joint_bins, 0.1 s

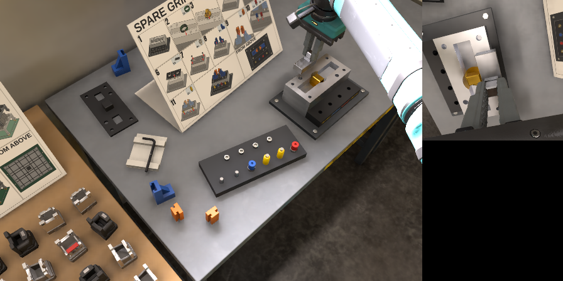R joints 42 18 75 0 88 61, 636 -520 139, 0 1 -100, 98 -22 0, 14. Camera 428 200 823, 32 -44 -84, -81 -59 0

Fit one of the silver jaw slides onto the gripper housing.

132 128 129 128 127 124 1
